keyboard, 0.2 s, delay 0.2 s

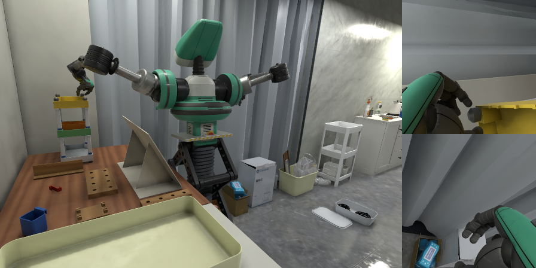R 301 183 1704, 0 100 1, -11 -1 99, 36, tips 15 21 124, 24 73 126, 6 73 126, -10 40 66, -21 39 60. L -698 123 1315, -61 73 33, -46 2 -89, 20, tips 15 -23 124, 15 -72 125, 6 -43 74, -10 -40 66, -21 -39 60. Base. Camera 479, 1 25 97, 100 -4 0

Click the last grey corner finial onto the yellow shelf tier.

R> x1 L> x8 thumb 0 -2 0 index 0 2 0
